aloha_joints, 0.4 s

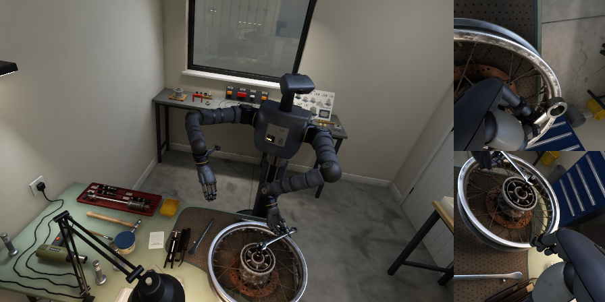R joints 91 42 -89 83 102 -67 -26, 592 -175 334, -7 -15 -99, 42 89 -17, 96, tips 15 -12 123, 21 106 124, 4 107 125, -12 107 122, -29 104 102. L joints 92 20 -128 101 55 -91 -37, 528 237 212, 60 79 -12, 12 6 99, 0, tips 16 -38 124, 21 -52 126, 5 -52 125, -12 -52 121, -27 -46 108. Torso joints 785. Base. Camera 1413 246 1157, -78 -32 -54, -45 89 11
[1.606, 0.349, -2.228, 1.767, 0.964, -1.592, -0.642, 0.00, 0.016, -0.038, 0.124, 0.021, -0.052, 0.126, 0.005, -0.052, 0.125, -0.012, -0.052, 0.121, -0.027, -0.046, 0.108, 1.592, 0.734, -1.549, 1.445, 1.782, -1.175, -0.453, 1.00, 0.015, -0.012, 0.123, 0.021, 0.106, 0.124, 0.004, 0.107, 0.125, -0.012, 0.107, 0.122, -0.029, 0.104, 0.102, 0.785, 0.000, 0.000, 0.000]

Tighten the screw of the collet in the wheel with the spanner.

[1.587, 0.499, -2.211, 1.842, 0.755, -1.507, -0.816, 0.00, 0.017, -0.081, 0.098, 0.018, -0.019, 0.106, 0.005, -0.043, 0.121, -0.011, -0.046, 0.118, -0.027, -0.046, 0.108, 1.582, 0.727, -1.536, 1.434, 1.775, -1.183, -0.457, 1.00, 0.015, -0.011, 0.123, 0.021, 0.105, 0.124, 0.004, 0.107, 0.125, -0.012, 0.107, 0.122, -0.028, 0.105, 0.102, 0.785, 0.000, 0.000, 0.000]
